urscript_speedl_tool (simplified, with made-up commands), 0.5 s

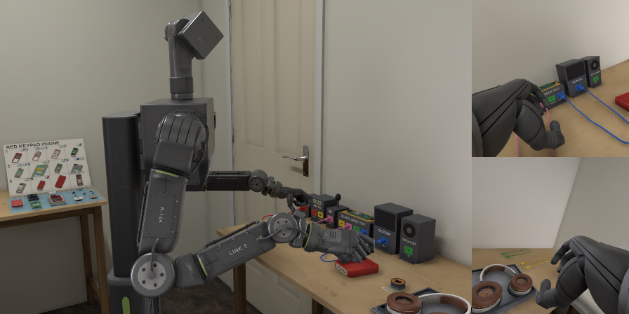R 278 419 956, 62 75 23, 75 -50 -43, 17, tips 14 18 90, 14 60 92, 6 37 62, -8 34 55, -18 33 50. L 239 496 1553, 45 81 -37, -88 32 -36, 15, tips 14 -20 91, 14 -59 92, 5 -37 62, -8 -34 55, -18 -33 50. Base. Camera 623, 0 18 98, 100 2 0

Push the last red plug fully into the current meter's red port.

right: speedl(in_tool([0.002, 0.000, 0.001, 0.00, 0.00, 0.00]), a=5)
right: rq_move(200)
right: set_thumb([0.000, 0.000, 0.000])
right: set_index([0.000, 0.000, 0.000])
right: set_middle([0.000, 0.000, 0.000])
right: set_ring([0.000, 0.000, 0.000])
right: set_little([0.000, 0.000, 0.000])
left: speedl(in_tool([-0.143, 0.061, 0.064, -0.54, 0.04, -0.09]), a=5)
left: rq_move(208)
left: set_thumb([0.000, 0.000, 0.000])
left: set_index([0.000, 0.000, 0.000])
left: set_middle([0.000, 0.000, 0.000])
left: set_ring([0.000, 0.000, 0.000])
left: set_little([0.000, 0.000, 0.000])
set_base([0.000, 0.000, 0.000])
